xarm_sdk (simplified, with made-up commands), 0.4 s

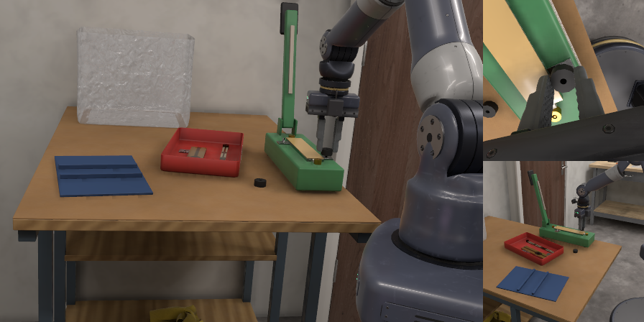R 333 -403 88, 0 0 -100, -93 -36 1, 24. Base. Camera 93 932 402, 30 -92 -26, -94 -33 8
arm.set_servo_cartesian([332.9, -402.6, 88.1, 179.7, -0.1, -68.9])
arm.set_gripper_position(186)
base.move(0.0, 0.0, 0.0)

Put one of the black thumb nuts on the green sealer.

arm.set_servo_cartesian([332.7, -402.2, 83.7, 179.7, -0.1, -68.9])
arm.set_gripper_position(9)
base.move(0.0, -0.1, 0.0)
